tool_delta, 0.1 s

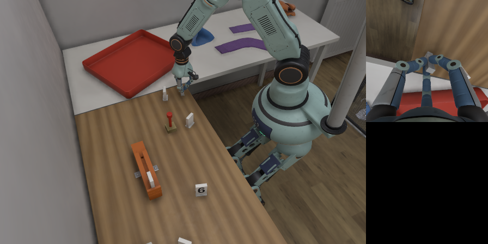R -26 833 950, 0 100 0, -98 0 -18, 7, tips 0 -8 146, 12 6 147, -12 6 146. Base. Camera 879, -2 75 66, 100 3 0

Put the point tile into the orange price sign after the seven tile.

R500500478500500500493t500504498i494497497m506496497 B500500500
